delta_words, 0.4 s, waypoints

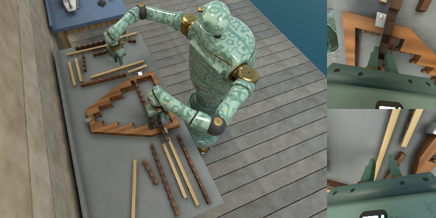R -275 1007 956, 1 100 0, 81 -1 -59, 32. L -19 1000 548, 1 100 -1, -93 0 -36, 16. Base. Camera 1080, 1 86 52, 100 -1 0

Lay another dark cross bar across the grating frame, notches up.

R left 85 down 4 away 133 cw 28 L left 99 down 5 away 95 tipaway 0 close 15 B500500500
